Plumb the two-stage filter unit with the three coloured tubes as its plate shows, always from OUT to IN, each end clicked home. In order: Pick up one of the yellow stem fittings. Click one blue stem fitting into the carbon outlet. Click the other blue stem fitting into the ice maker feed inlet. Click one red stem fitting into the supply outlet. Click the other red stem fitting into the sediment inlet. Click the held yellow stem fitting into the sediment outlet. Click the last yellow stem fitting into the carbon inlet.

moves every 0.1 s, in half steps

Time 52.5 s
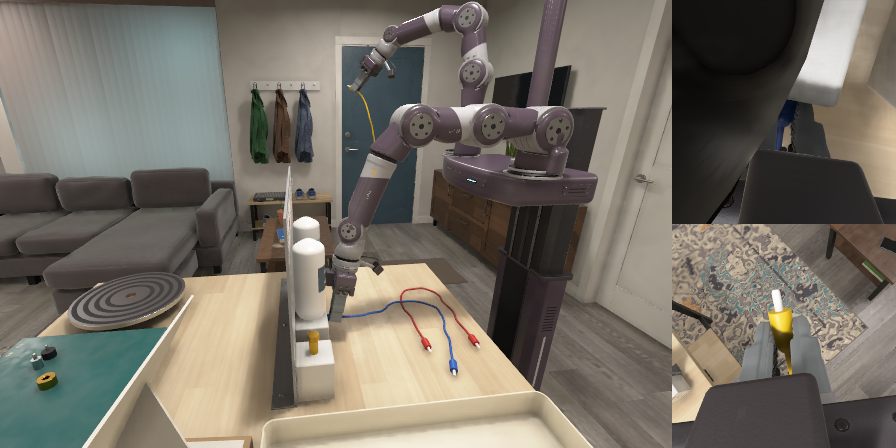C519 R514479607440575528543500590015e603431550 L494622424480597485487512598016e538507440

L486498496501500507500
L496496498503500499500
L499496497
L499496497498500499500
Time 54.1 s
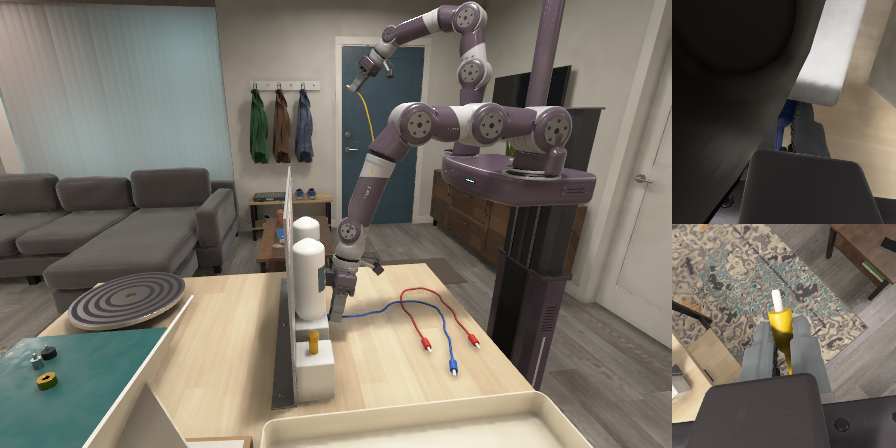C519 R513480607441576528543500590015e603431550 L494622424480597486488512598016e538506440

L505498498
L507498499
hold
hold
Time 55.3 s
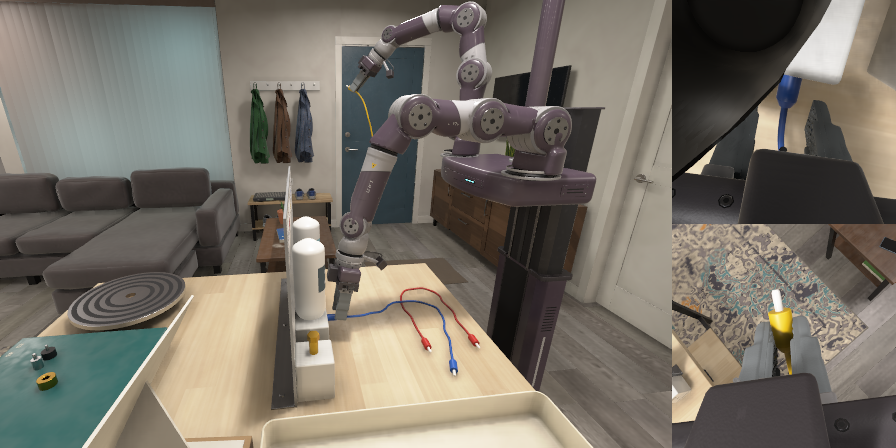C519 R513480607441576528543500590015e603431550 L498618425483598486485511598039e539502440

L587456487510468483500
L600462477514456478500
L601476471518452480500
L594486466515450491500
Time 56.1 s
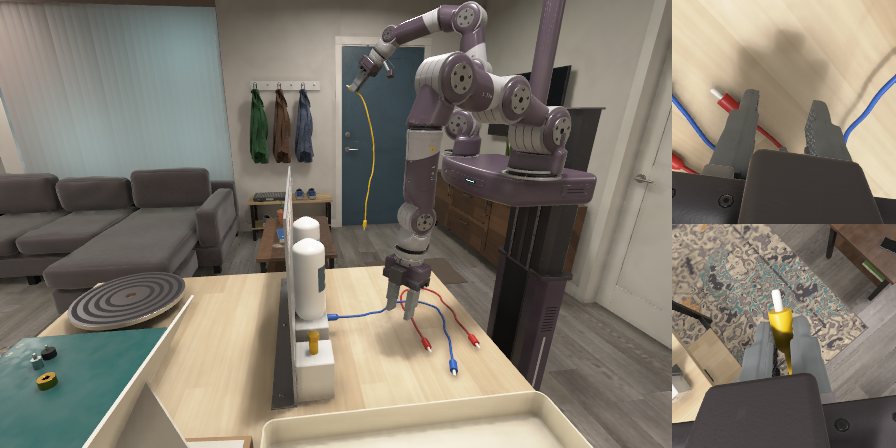C519 R513479607441576528543500590015e603431550 L534611412487599496427493568039e549485421

L574498463503448519500
L582502456494450508500
L591508449486452496500
L593522450481456489500
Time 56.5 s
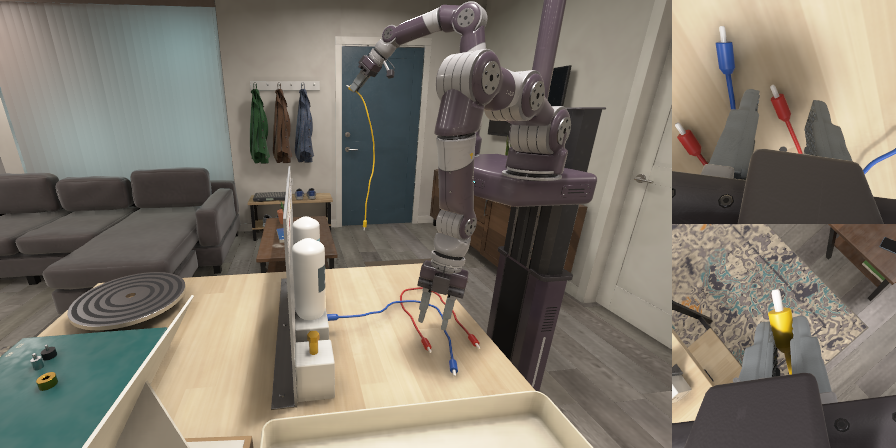C519 R513479607441576528543500590015e603431550 L552612402486598486408492538039e556486410

L583534457482462487500
L553538476487476490500
L519532491494490495500
L504520500
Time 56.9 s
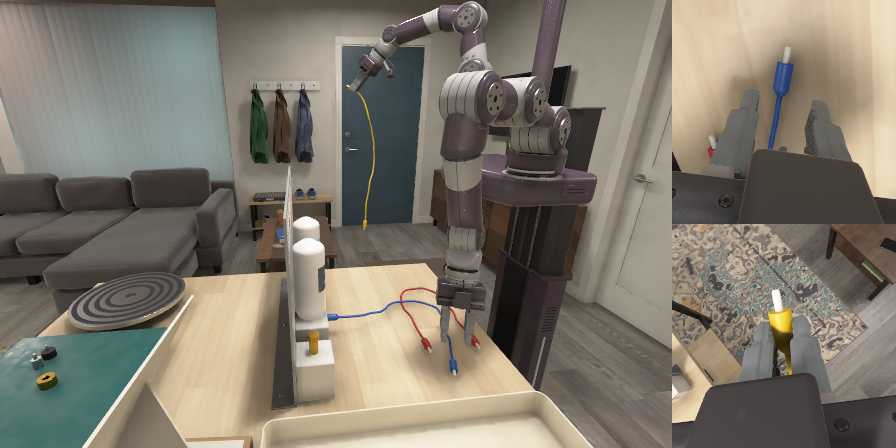C519 R513479607441575528543500590015e603431550 L561619398494597477403500524039e556494406

hold
hold
hold
hold
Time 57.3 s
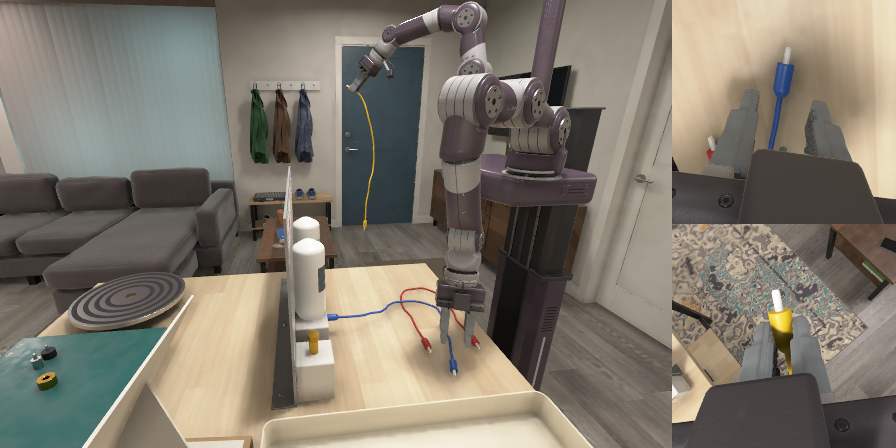C519 R513480607441576528543500590015e603431550 L561620398494597477403500524039e556495406

L502508501
L501520498
L502532496
L501540494499498502500
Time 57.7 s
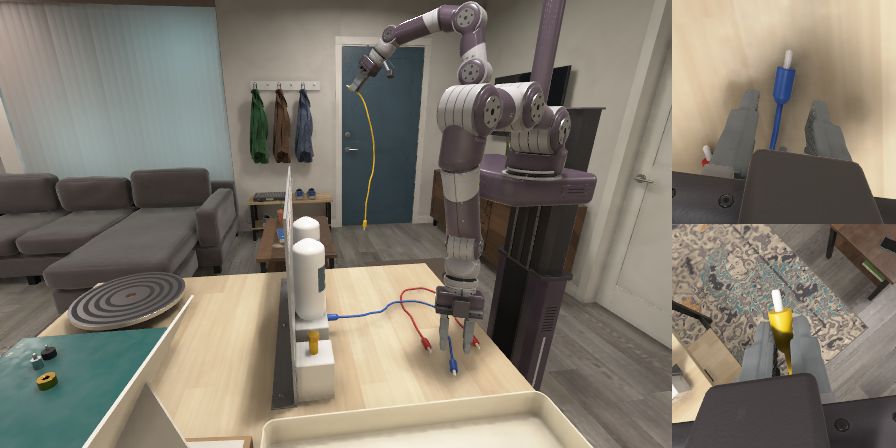C519 R513480607441576528543500590015e603431550 L561624398494597477403500524039e556499406

L501540494
L500536491
L501526494498500499500
L502516496
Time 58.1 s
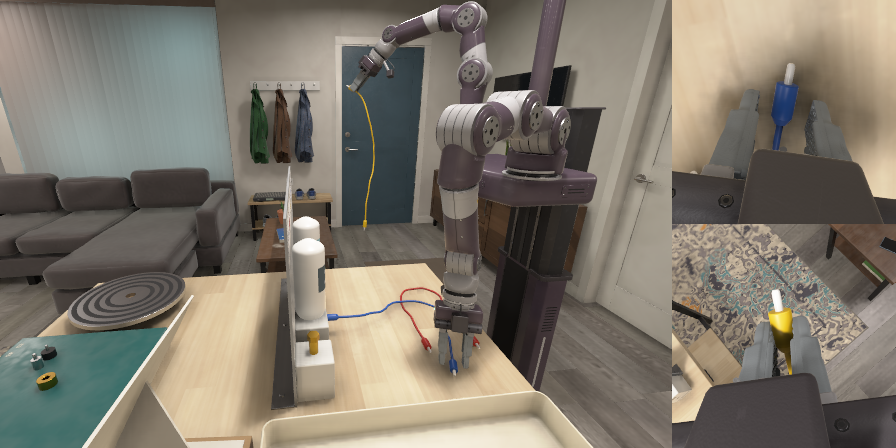C519 R513479607441575528543500590015e603431550 L561632396494597476403500523039e556507404

hold
hold
hold
L502498501500500500462
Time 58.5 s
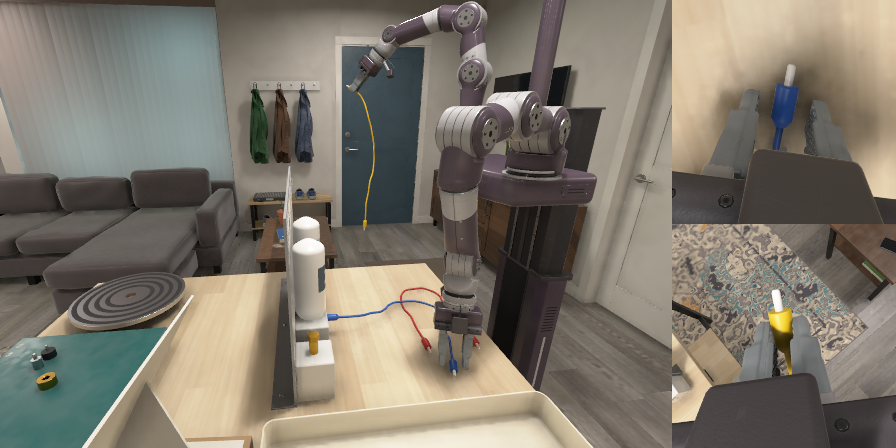C519 R513480607441576528543500590015e603431550 L561633396494597476403500523038e556508405

hold
hold
hold
L502490501
L502472501502500501500
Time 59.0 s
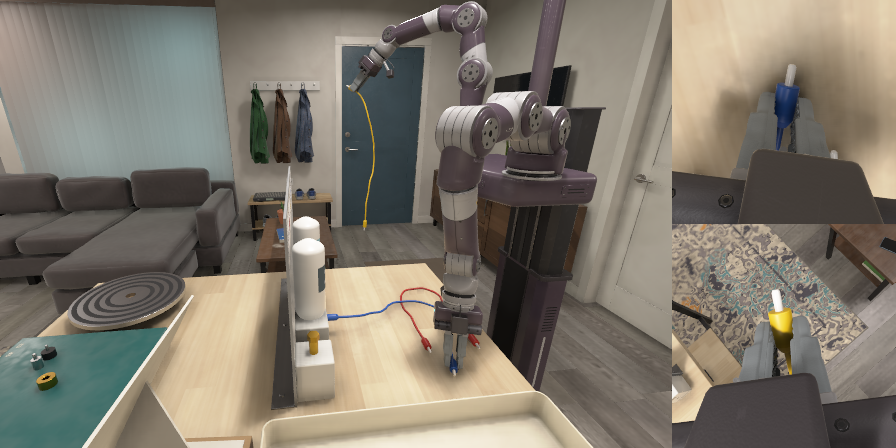C519 R513480607441576528543500590015e603431550 L561632396495597476403500523016e556508405

L494448513504504502500
L483428534508510501500
Re500498500 L469426558514520502500e480422535
L456444583519528502500
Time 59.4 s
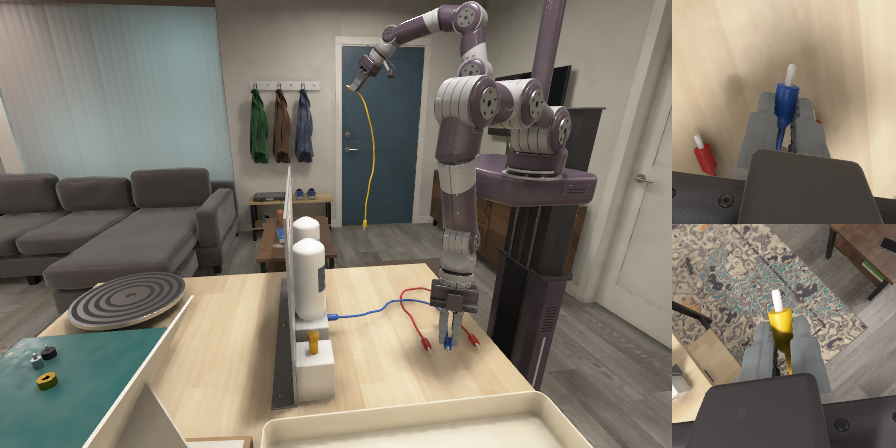C519 R513479607441575528543500590015e603431550 L557619402492598482405497530016e554494409

L450468596519532502500
L447482597517536501500
L449490593514538498500
L453496589509538495500
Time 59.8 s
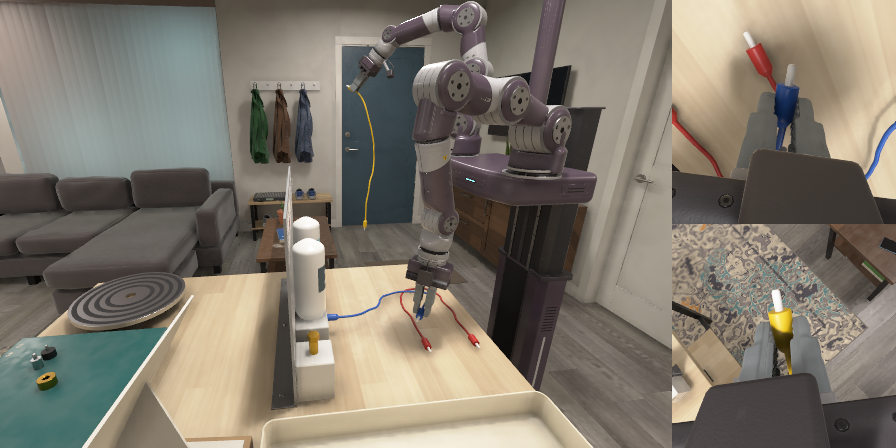C519 R513480607441575528543500590015e603431550 L545614421489599495415494552016e547488423

L458498584506538492500
L462500579504538486500
L461500577503538484500
L458502578502538486500
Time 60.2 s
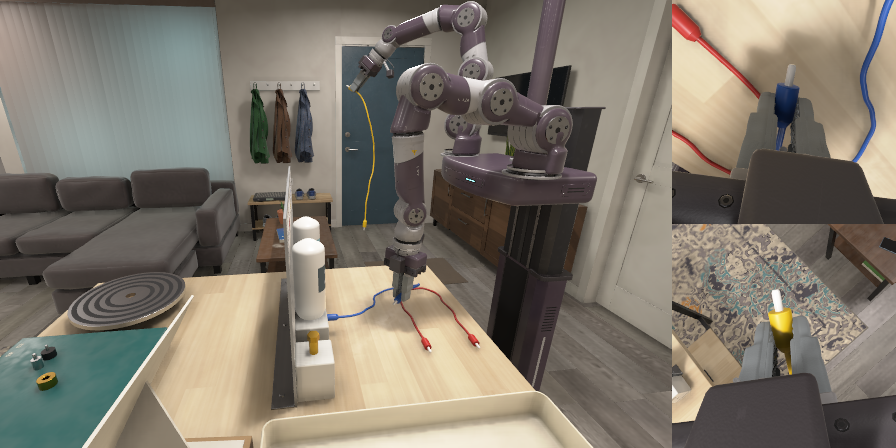C519 R513480607441575528543500590015e603431550 L536614438498600499431499573016e542488440

L457500581500536485500
L456500583499536487500
L453502589500536491500
L447502592499536502500
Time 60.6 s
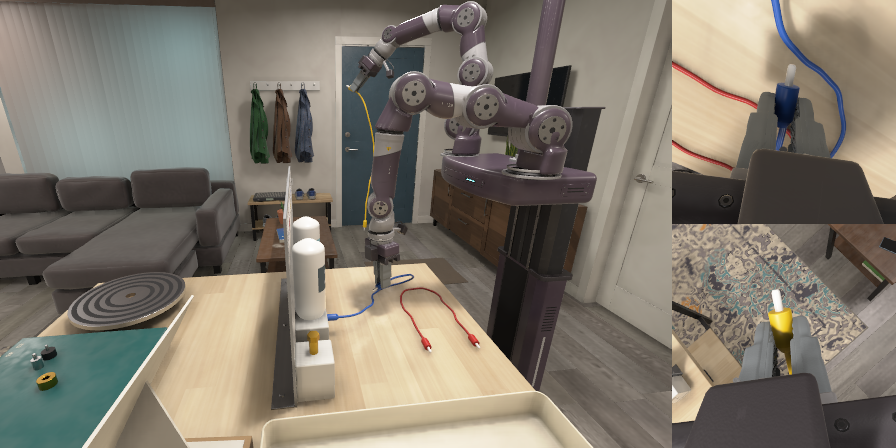C519 R513480607441576528543500590015e603431550 L526615456507600498453505588016e540490457

L442502594498536510500
L437502595497534516500
L435504591496532523500
L431508589497528525500
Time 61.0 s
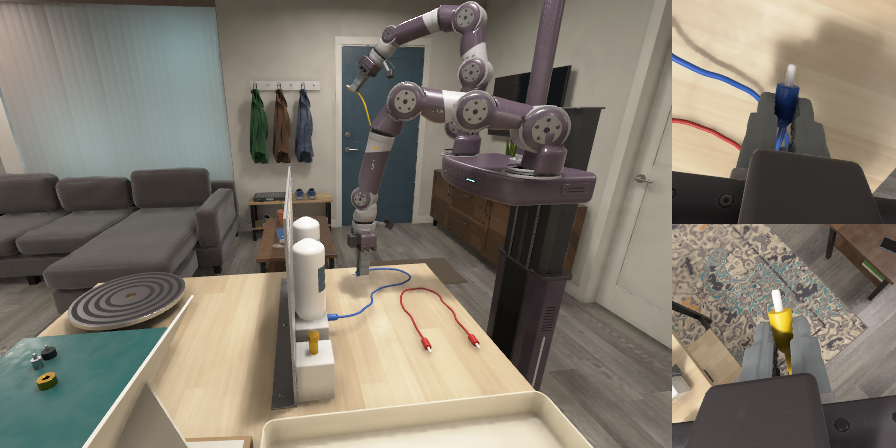C519 R513480607441576528543500590015e603431550 L512615475496600494476505597016e541494473

L425512583499524526500
L419520571504518526500
L426522548505510522500
L445520519506502516500
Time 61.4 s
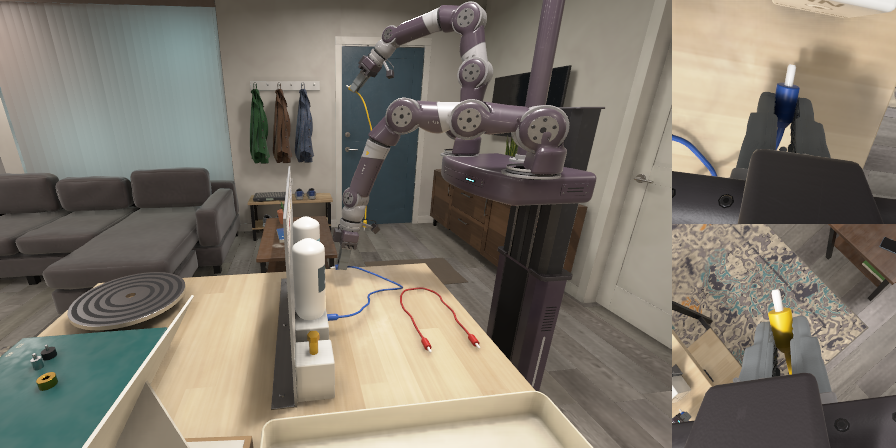C519 R513480607441576528543500590015e603431550 L496619490479598496488502599016e542503482

L469514501
hold
hold
hold
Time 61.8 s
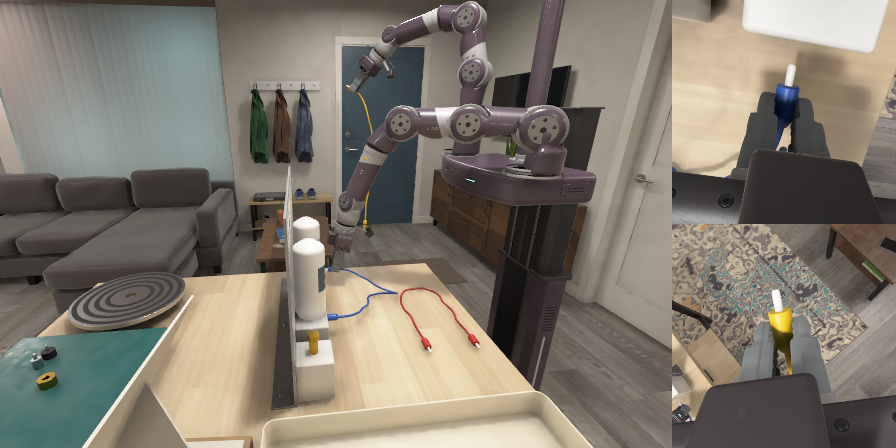C519 R513480607441576528543500590015e603431550 L492621490476597497488500599016e542507481

hold
hold
hold
hold
hold
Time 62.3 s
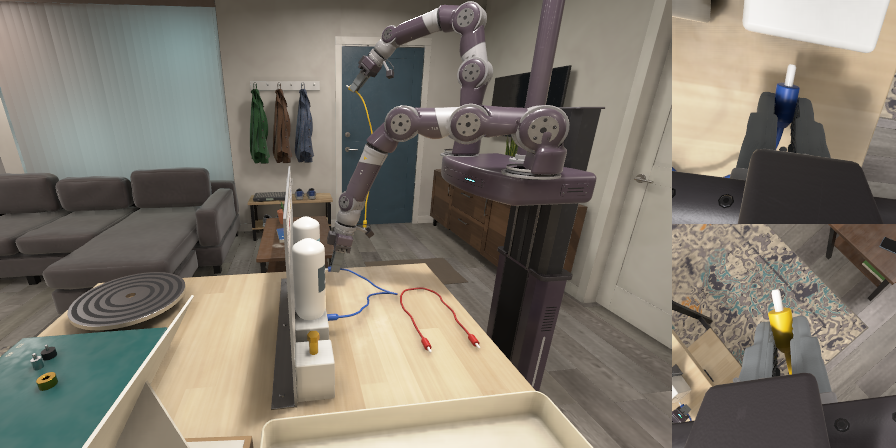C519 R513480607441576528543500590015e603431550 L492621490476597497488500599016e542507481

L494500499
L485502500
L483502499
L484500497
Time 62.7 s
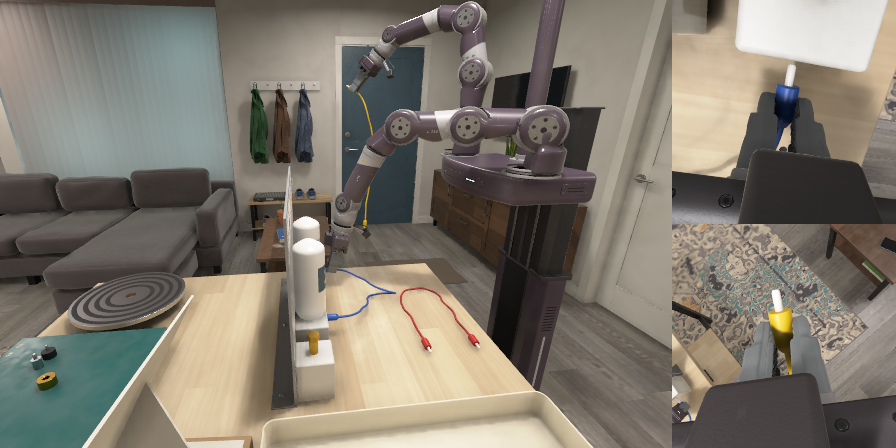C519 R513480607441576528543500590015e603431550 L489622491476597497488500599016e542509481

L484498497
L484496497
L482498496
L476498494
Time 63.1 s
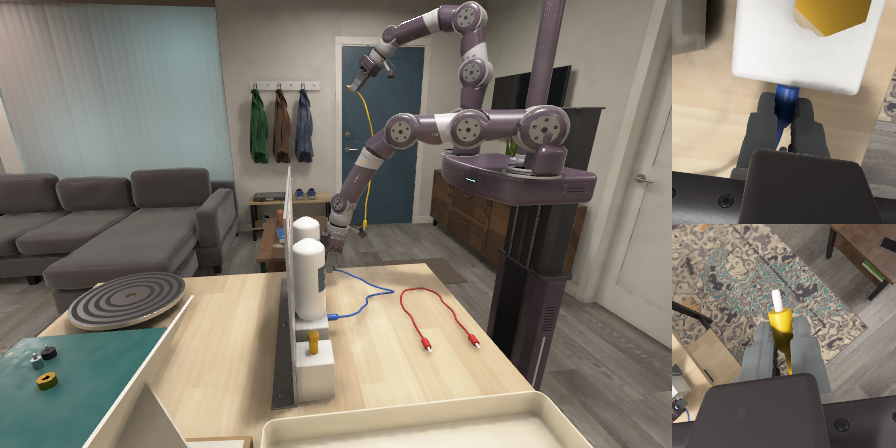C519 R513480607441575528543500590015e603431550 L486622490477597497488500599016e541512480

L474498495
L474498495
L476500494
L476500494499500506500
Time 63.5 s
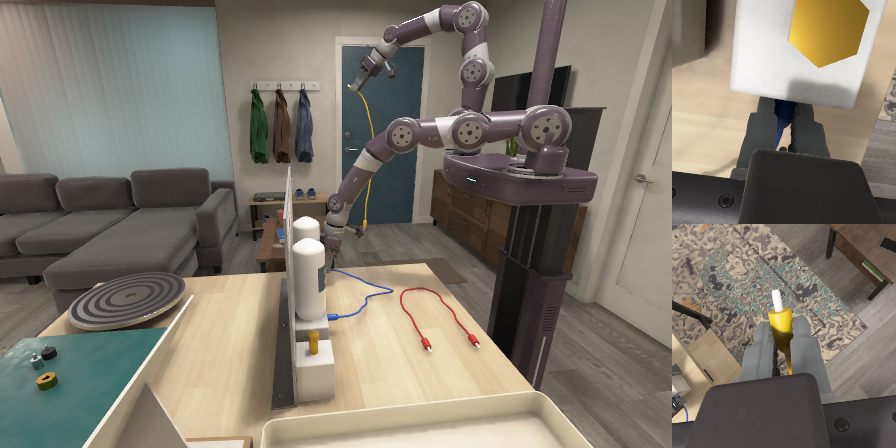C519 R514479607440575528543501590015e603431550 L484622490478597497488500599016e541515479

L475500493499498513500
L478500495500500515500
L486500496501500507500
L495498498501498498500
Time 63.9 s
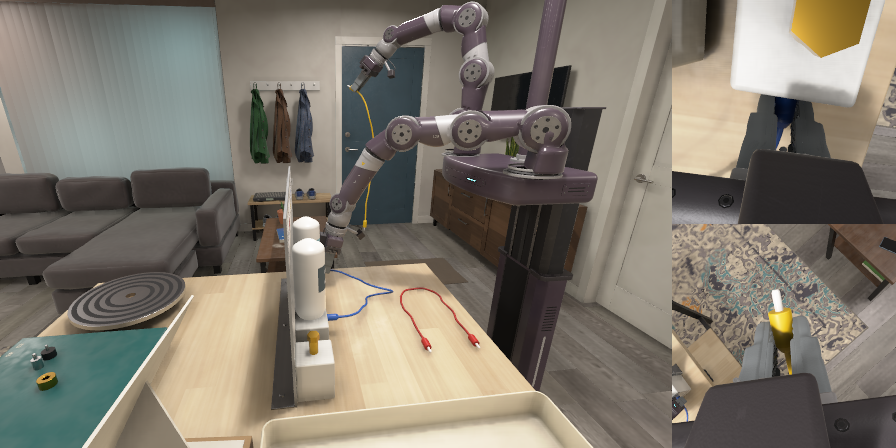C519 R514479607440575528543500590015e603431550 L484622490475597497488500599016e541513479

L497498497
L497498497
hold
hold
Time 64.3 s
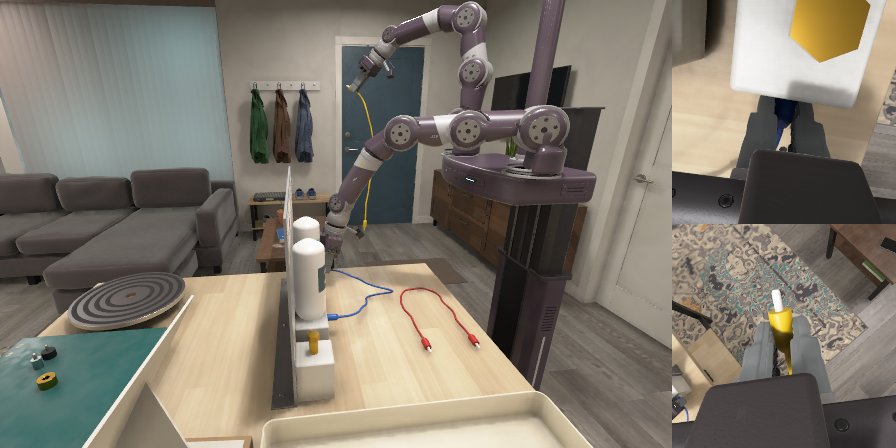C519 R513480607441576528543500590015e603431550 L484622490476597497487500599016e541513479

L502498496
L505498498
L505498498500500500500
hold
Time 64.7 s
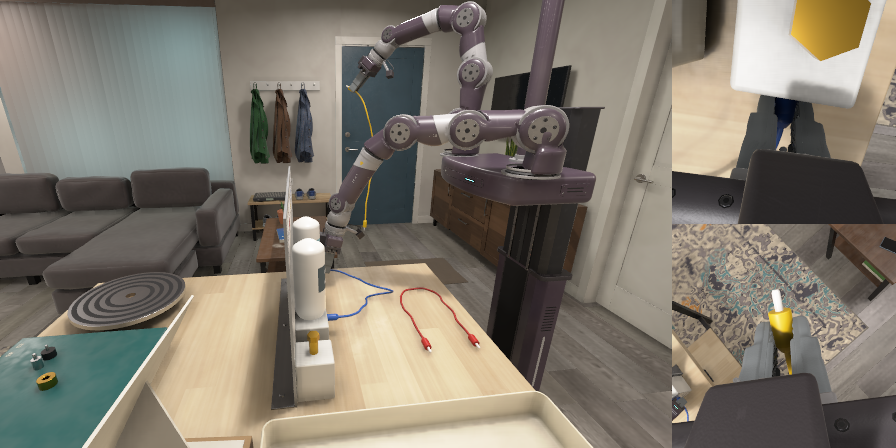C519 R512480607441576528543500590015e603431550 L484622490476597497488500599016e541512479

hold
hold
L507498499500500500523
hold
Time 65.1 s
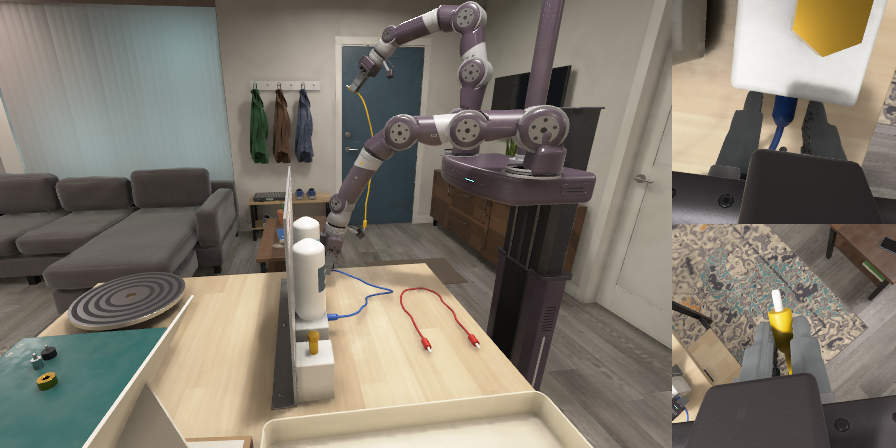C519 R513480607441576528543500590015e603431550 L485622490476597497488500599039e541512479

hold
hold
L503496497
L512484499501500498500
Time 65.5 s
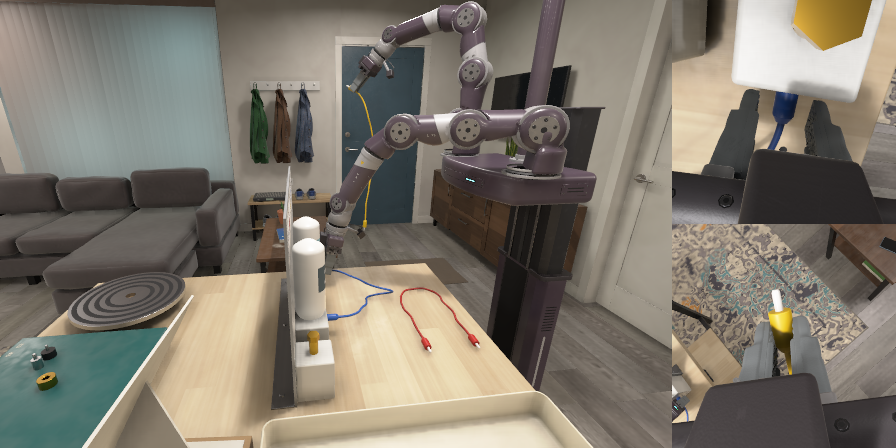C519 R513480607441576528543500590015e603431550 L485621490476597497488500599039e541512479

L524468495502498496500
L550452486504490491500
L578446469507480485500
L594454453509472484500
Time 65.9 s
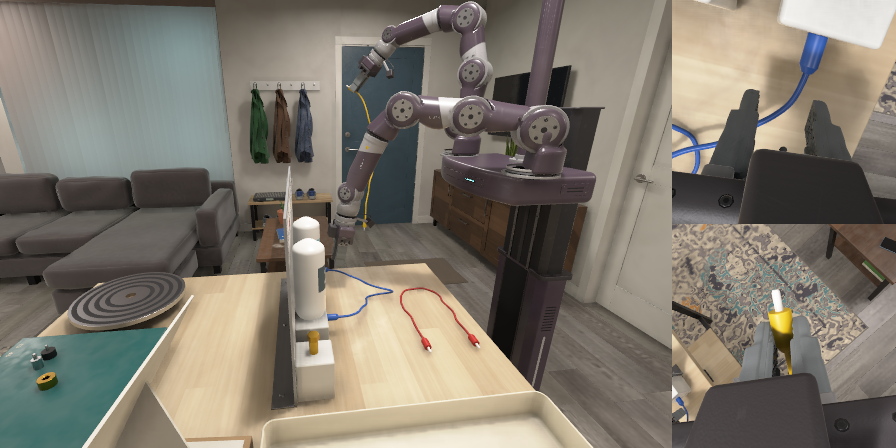C519 R513480607441576528543500590015e603431550 L497612486482598499478497598039e542498478

L597468441508466486500
L594480433509464491500
L591486429509462495500
L584492435510462498500
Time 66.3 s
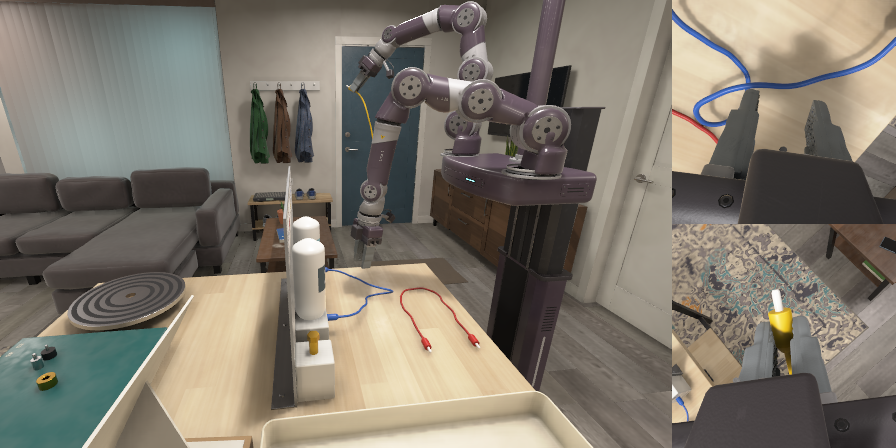C519 R513480607441576528543500590015e603431550 L516608473487599502454492588039e543486470

L576496440509464500500
L576498440507464499500
L580496435507458499500
L585496429507452499500
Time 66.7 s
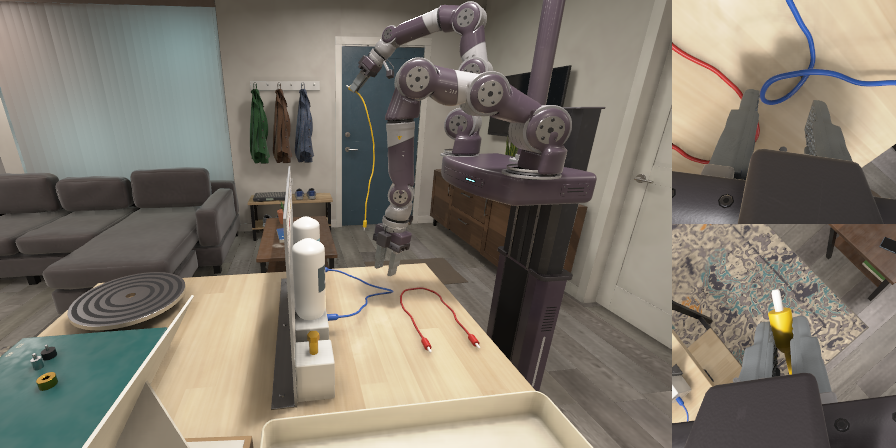C519 R513480607441576528543500590015e603431550 L532608460486599504430487571039e543482460

L588498426504450495500
L589498424499450493500
L589498424494452495500
L587500423489454495500
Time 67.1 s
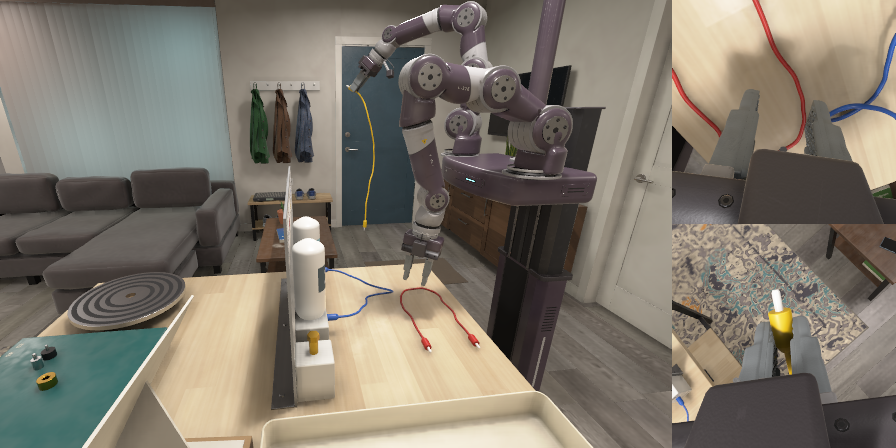C519 R513480607441576528543500590015e603431550 L550608444488599499410490542039e544482446

L588502421484454493500
L591504420480456491500
Re500498500 L591510420479456493500e516532439
L586522427481456494500
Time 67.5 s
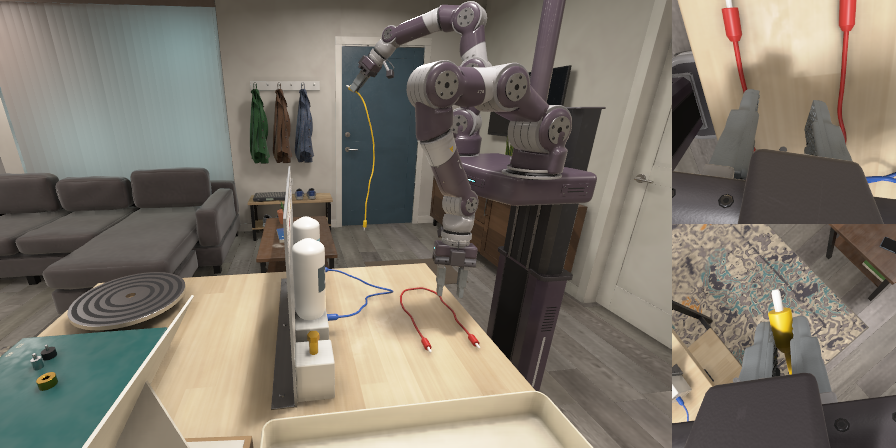C519 R513480607441576528543500590015e603431550 L569610428496599484401498511039e547487432

L575540435483456494500
L557550451486464496500
L529546474492480499500
L508532493496494500500
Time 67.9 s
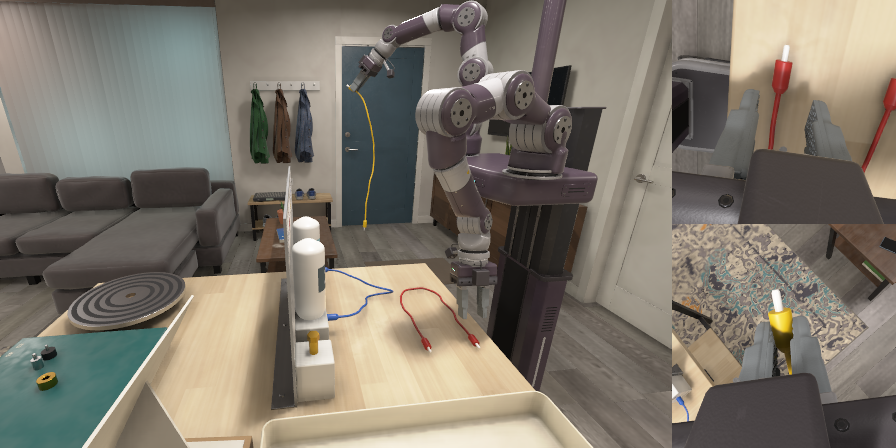C519 R513479606441575528543500590015e603431550 L578619420502597477400500490039e550500421

hold
hold
hold
hold
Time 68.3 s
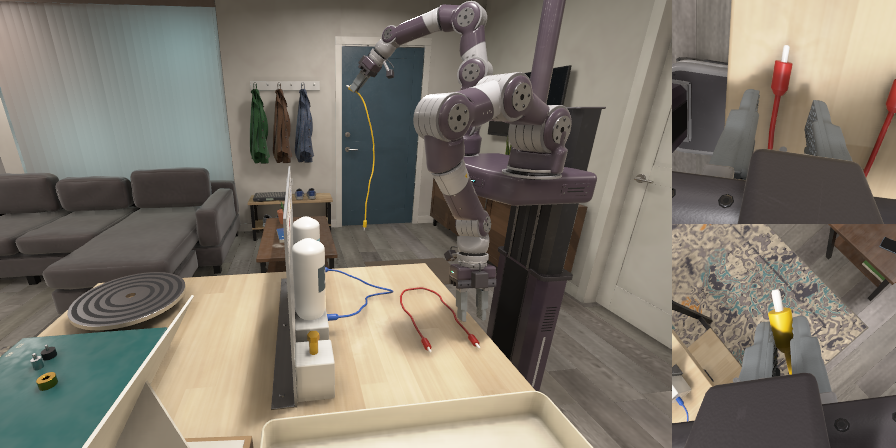C519 R513480607441576528543500590015e603431550 L578620420502597476400500491039e549502421

hold
hold
L501500503
hold
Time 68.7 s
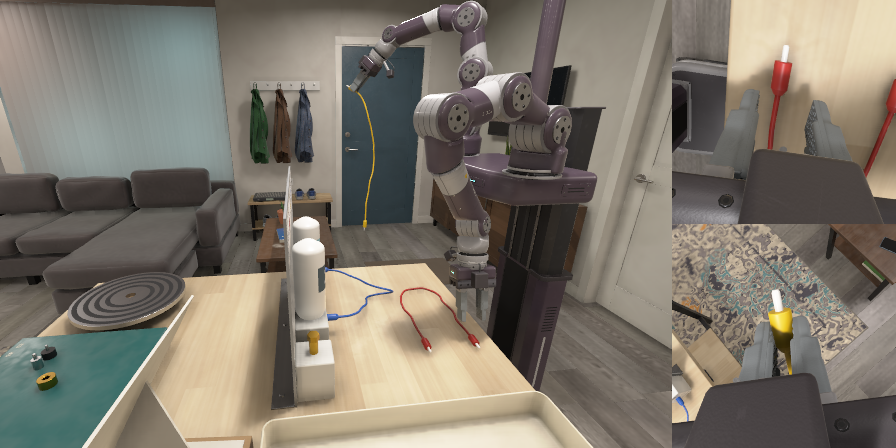C519 R513479607441575528543500590015e603431550 L578620420502597476400500491039e549502422

hold
hold
hold
L503508497
L504520495
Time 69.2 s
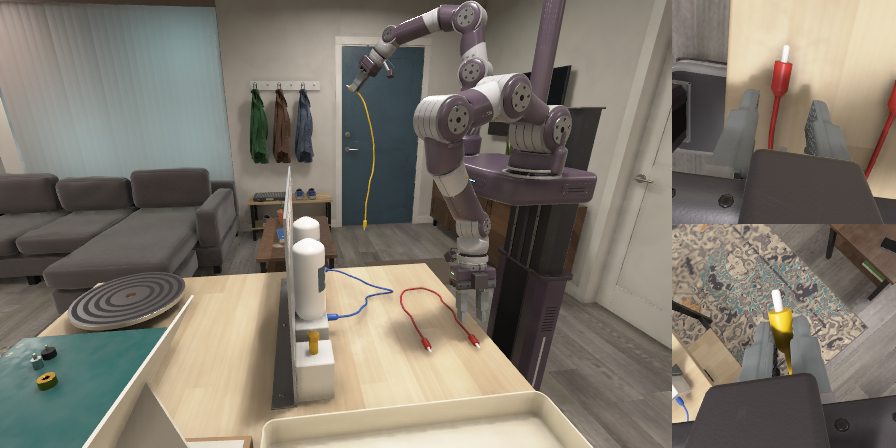C519 R513480607441576528543500590015e603431550 L578621420502597476400500491039e549503422

L505532494
L504538491500498500500
L504540491
L504536491
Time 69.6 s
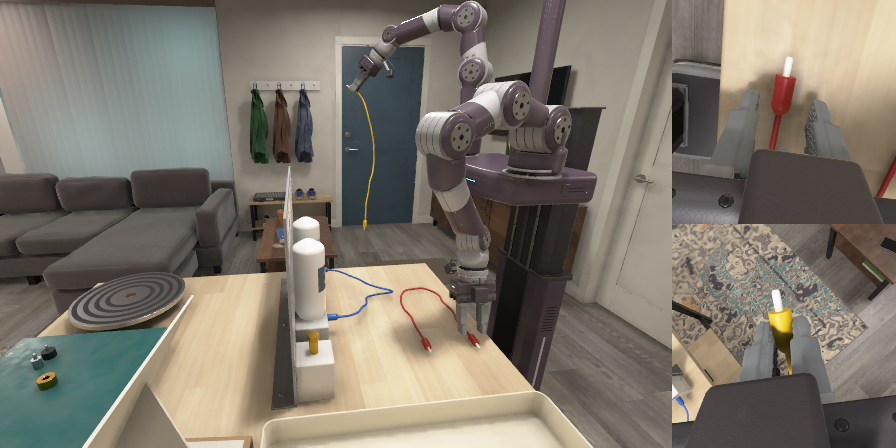C519 R513479607441576528543500590015e603431550 L579630418503597476401500490039e550511419

L503526493
L502516496
hold
L502500501
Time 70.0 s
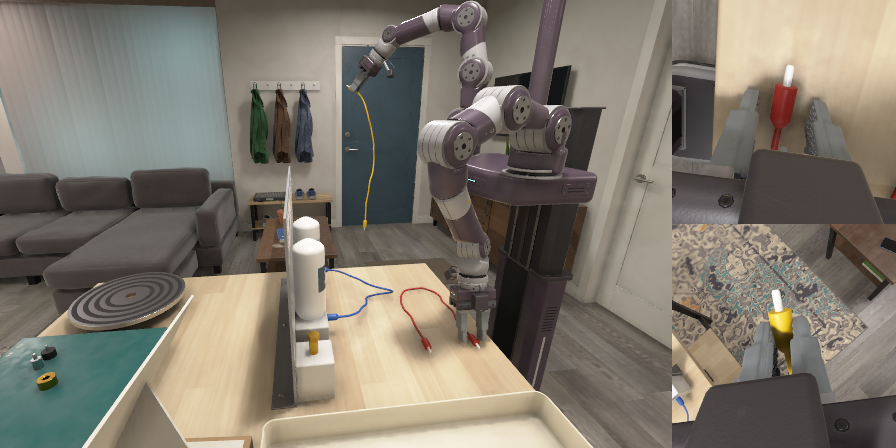C519 R513480607441576528543500590015e603431550 L579633418503597476401500490039e551515418

hold
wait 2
L503498499500500500462
hold
hold
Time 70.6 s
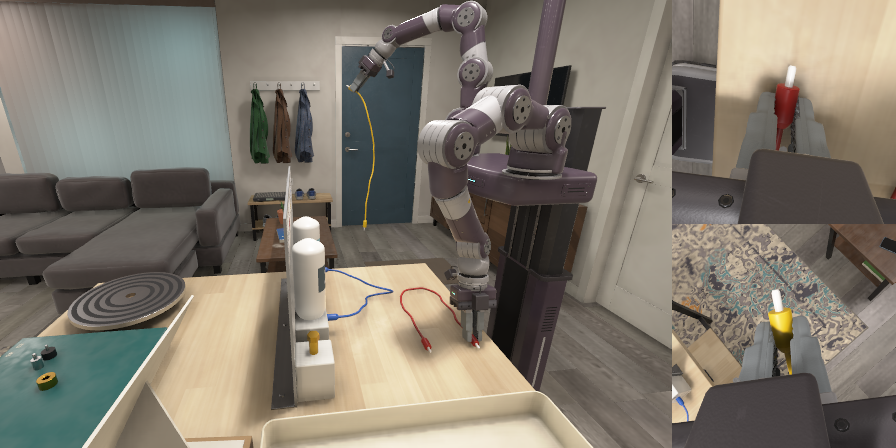C519 R513480607441576528543500590015e603431550 L579633417503597476401500490015e551515417

hold
L500496500
L502482496498504499500
L502464490499510497500
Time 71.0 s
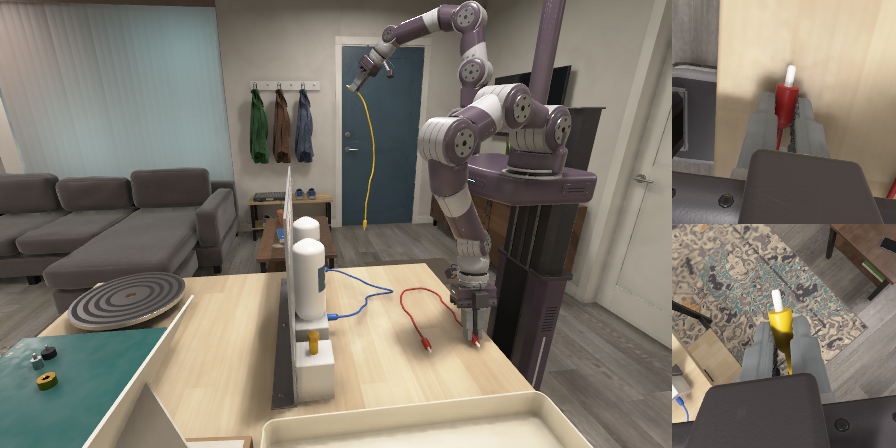C519 R513480607441576528543500590015e603431550 L579630417503597476400501492015e551513417

L499442473502526495500
L494430455505544489500
L487438437509554491500
L478456422511556494500
